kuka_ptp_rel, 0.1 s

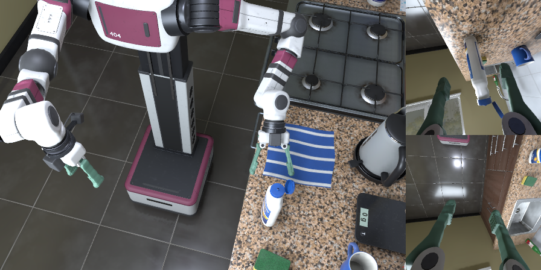R joints 92 3 28 -151 107 -140, 562 44 362, 5 20 -98, 23 95 20, 71. L joints -42 63 120 4 -29 63, 328 490 146, 73 16 -66, -21 98 1, 100. Torso joints 895. Camera 885 437 1222, -50 -14 -86, -26 97 -1

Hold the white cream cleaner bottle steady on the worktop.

R: PTP_REL {A1 0.24, A2 0.01, A3 -0.60, A4 -0.03, A5 -0.35, A6 -0.18}
R: GRIP(30.5)
L: PTP_REL {A1 3.83, A2 -1.12, A3 -1.58, A4 4.18, A5 -1.80, A6 -4.68}
